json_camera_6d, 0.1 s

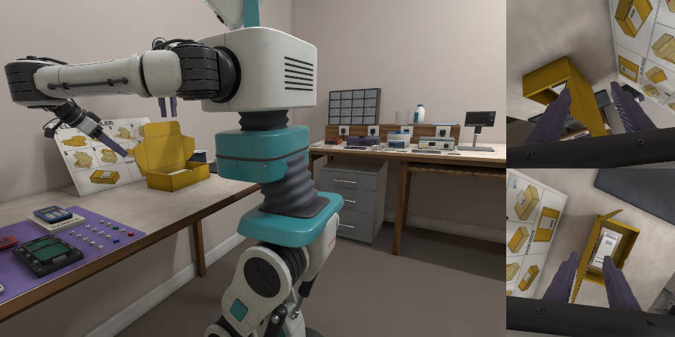R -351 -227 1086, 4 97 24, 94 4 -33, 40. L -491 -66 954, 40 53 75, -73 -31 61, 64. Base. Camera 300, -4 -97 -23
{"right": {"position": [-0.351, -0.227, 1.086], "rotation": [0.329, -0.238, 0.914, 0.944, 0.043, -0.328], "gripper": 0.040}, "left": {"position": [-0.491, -0.066, 0.954], "rotation": [-0.556, 0.787, -0.266, -0.730, -0.311, 0.609], "gripper": 0.064}, "base": [0.000, 0.000, 0.000]}

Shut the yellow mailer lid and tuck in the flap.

{"right": {"position": [-0.343, -0.224, 1.098], "rotation": [0.496, -0.227, 0.838, 0.868, 0.086, -0.490], "gripper": 0.040}, "left": {"position": [-0.490, -0.064, 0.956], "rotation": [-0.600, 0.767, -0.227, -0.700, -0.365, 0.614], "gripper": 0.064}, "base": [0.000, 0.000, 0.000]}
